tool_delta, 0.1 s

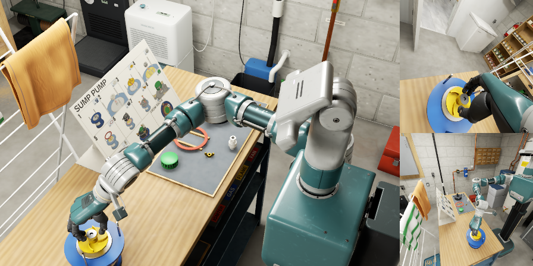R -294 1046 704, 1 100 2, -97 1 -26, 32, tips 15 23 124, 23 70 126, 6 70 125, -10 40 62, -22 40 56. Base. Camera 1194, -1 70 72, 100 1 0

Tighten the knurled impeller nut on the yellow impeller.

R500501499499501457499t500500500i500500500m500500500r500501503l500500501 B500500500
